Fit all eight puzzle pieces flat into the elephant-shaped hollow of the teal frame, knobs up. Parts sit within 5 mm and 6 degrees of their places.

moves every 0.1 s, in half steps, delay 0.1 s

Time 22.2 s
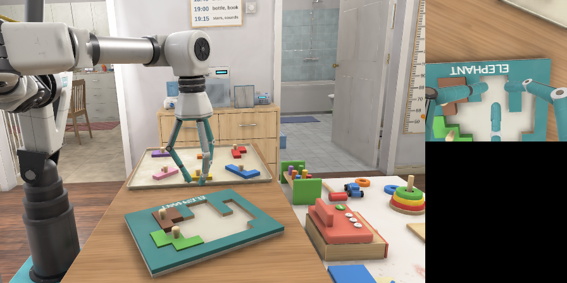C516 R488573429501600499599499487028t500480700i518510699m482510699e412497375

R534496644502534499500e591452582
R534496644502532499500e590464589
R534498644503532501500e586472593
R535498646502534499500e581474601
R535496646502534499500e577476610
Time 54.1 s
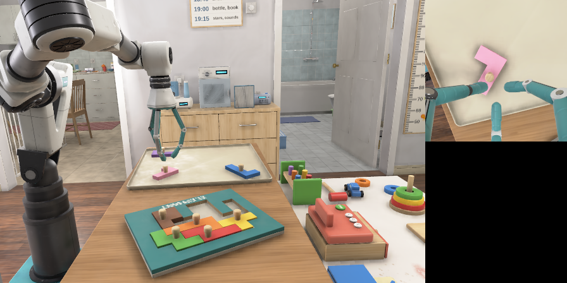C516 R459577482500600499574499432028t500479700i518510700m483510700e435485397

R493542508
R495534503
hold
hold
R498500501
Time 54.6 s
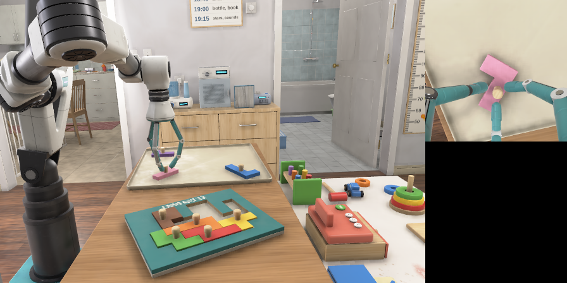C516 R458586483500600500574500433028t500479700i518510700m483510700e437489397

hold
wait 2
Rt500501500i499500500m501499500
Rt500506500i495497500m505497500
hold
Rt500506500i496497500m505497500
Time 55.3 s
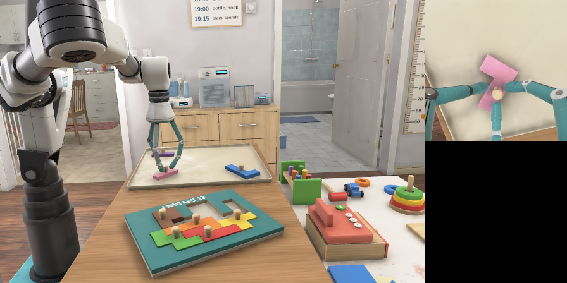C516 R458586483500600500574500433021t500483700i515509700m486509700e437489397

Rt500506500i495497500m505497500
Rt500506500m505497500
Rt500502500i499500500m501499500
Rt500505498i493496497m507495497
R499498503t500510496i486492494m514492494
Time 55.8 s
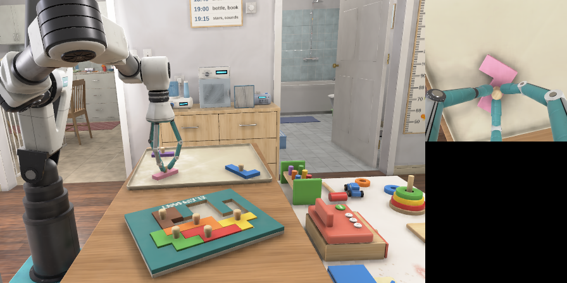C516 R458586483500600500574500433013t500488700i512507700m489507700e437489397

Rt500514494i481489492m519489491
hold
R498488501
R498474501
R501454497
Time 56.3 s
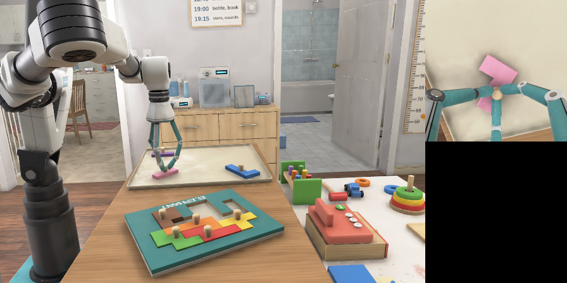C516 R458585483500600500574500433010t500490699i511506700m490506699e437489397

R503440489500502500500e472474484
R511436466500506500500
R519442441500510500500
R529458410498514501500
R536474387498516501500
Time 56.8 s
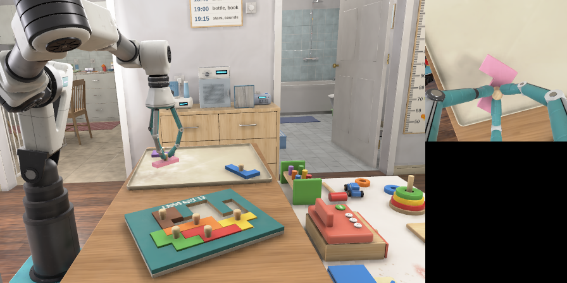C516 R461573476500600501571500430010t500490699i511506700m490506699e427486389

R540488373498518501500
R541494368499518498500e423550434
R543498367497518499500e429546444
R544498368497518499500t500512496i482489492m518491493e437544455
R542498372497518499500e444542463
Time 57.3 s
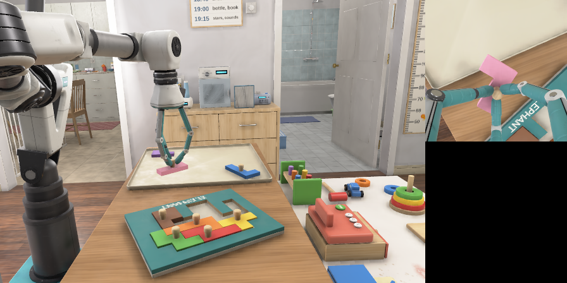C516 R470571446500600501561501421010t500490699i511506700m490506699e410497374

R540498378497518499500e450538469
R536498387497516499500e462530478
R533500398497514499500e469526483
R530502409497512499500e476524486
R525508419497512499500e483518491
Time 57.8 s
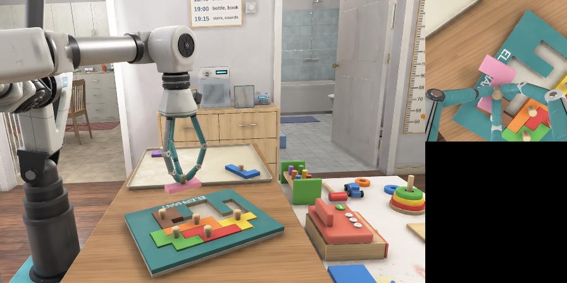C516 R480571419500600501550501414010t500490699i511506699m491506699e402504369

R519518436497510499500
R513528458
R504534479
R501534495
R498524501i481490492m517490492
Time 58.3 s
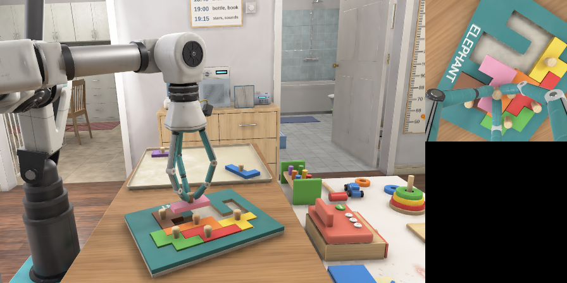C516 R483577407499600500545500411010t500490699i511506699m491506699e400507368

hold
hold
R499498503
hold
hold
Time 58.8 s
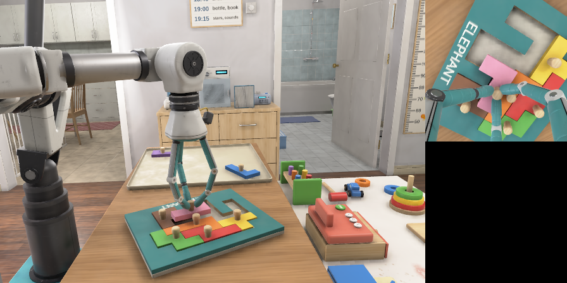C516 R483580407500600500545500411010t500490699i511506699m491506699e400507368

hold
R497498502
R495500503498500497500
R495504503499498494500
R495508503
R497510502
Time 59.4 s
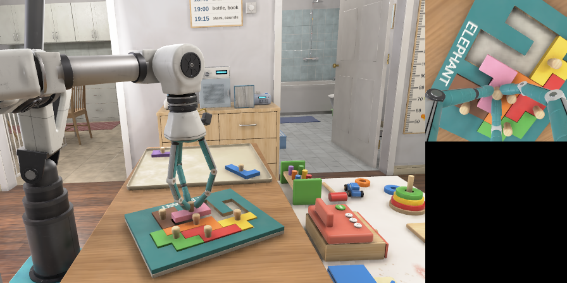C516 R483581408502600499546498411010t500490699i511506699m491506699e399508368

R498510504
R499510503
R498510501
R497510499
R496506500t500511496i481490491m518491492
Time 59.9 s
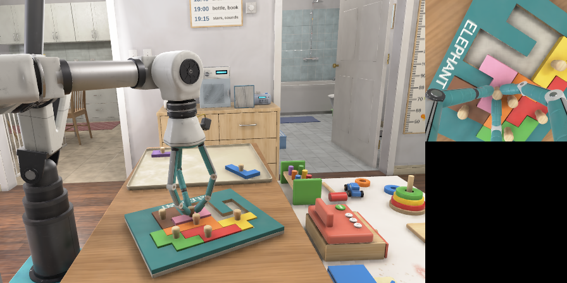C516 R483584408502600499546498411010t500490699i511506699m490506699e398509367

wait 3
Rt500508497i486492494m514493494
Rt500503499i495497498m505498498
Rt500499500i501500500m499500500
Rt500499500i501501500m499501500
Rt500498500i501501500m499501500
Rt500498500i501501500m498501500
Rt500494500i505503500m495503500
Rt500493500i505503500m494503500
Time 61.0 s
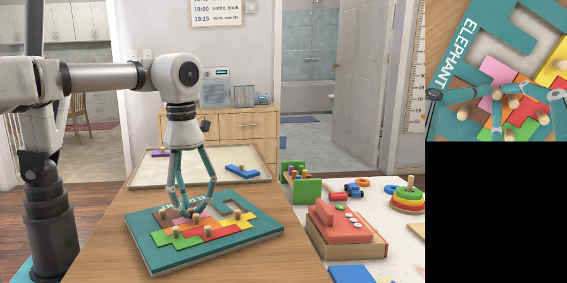C516 R483584408502600499546498411016t500487699i514508699m488508699e398510367

Ri503502500
hold
R498494501m499500500
R498482501
R500466504
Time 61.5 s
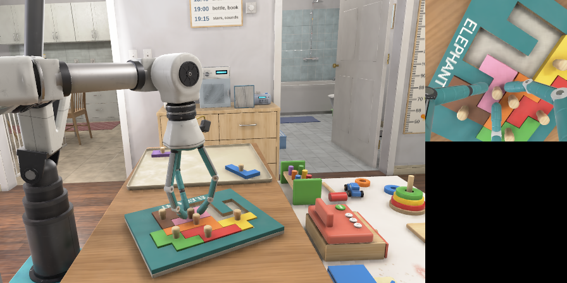C516 R483584407502600499546498411028t500480699i518510699m482511699e398509367

R506452518
R513446534
R525454559e546458524
R536466583498502501500
R546478608
